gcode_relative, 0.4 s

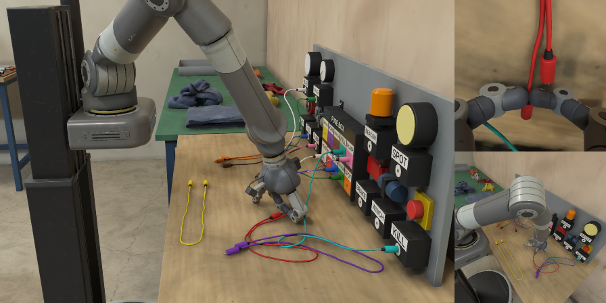R 530 -136 9, 27 18 -94, -43 90 5, 0, tips 0 -14 156, 30 120 161, 0 8 158, -30 116 164. Base. Camera 294 -1254 573, 6 95 -32, 100 -7 -1

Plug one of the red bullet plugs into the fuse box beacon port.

G91 G1 X-20.1 Y35.3 Z59.5 A-0.1 B0.0 C-3.0 S0.0
M100 (thumb) 0.0 -1.3 2.0
M100 (index) 0.0 -10.2 6.3
M100 (middle) 0.0 4.0 3.7
M100 (ring) 0.0 -9.9 6.4
